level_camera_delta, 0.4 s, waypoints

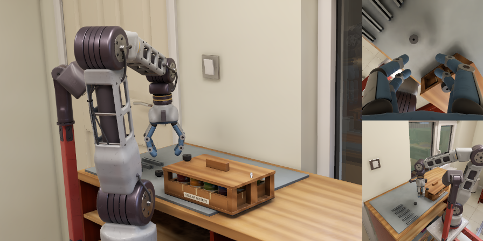R -70 492 1767, 1 100 0, 100 -1 4, 54, tips 18 -35 146, 18 35 146, -18 35 147, -18 -35 147. Base. Camera 601, -1 22 98, 100 5 0

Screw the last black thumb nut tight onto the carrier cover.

R482550527501462501501t500499500i500500500m500500499r500500500 B500500500
